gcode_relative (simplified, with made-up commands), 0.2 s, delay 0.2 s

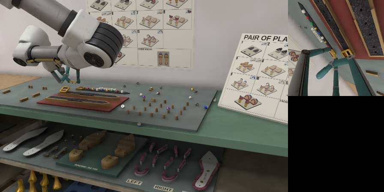R 499 -119 63, 68 5 -73, -38 88 -29, 51, tips 0 -29 201, -38 -22 123, -20 12 199. Base. Camera -452 -863 361, 88 37 -30, 38 -93 -3

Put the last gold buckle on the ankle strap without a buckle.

G91 G1 X-30.8 Y5.7 Z-10.4 A-1.3 B-1.9 C-1.6 S36.0
